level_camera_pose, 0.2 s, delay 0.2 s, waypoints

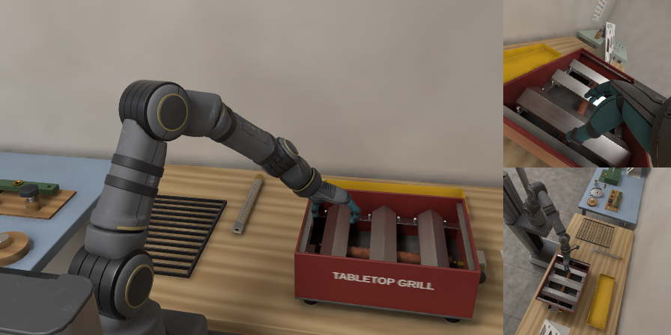R 152 647 983, 8 94 33, 97 0 -22, 67, tips 12 -1 104, 20 79 106, 5 79 105. Base. Camera 1621, -2 47 88, 100 4 0
R538662496508594533597500478067t500500500i500500500m500500500 B500500500

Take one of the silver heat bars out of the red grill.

R539668495509594533597500476069t500500501m500501500 B501501500
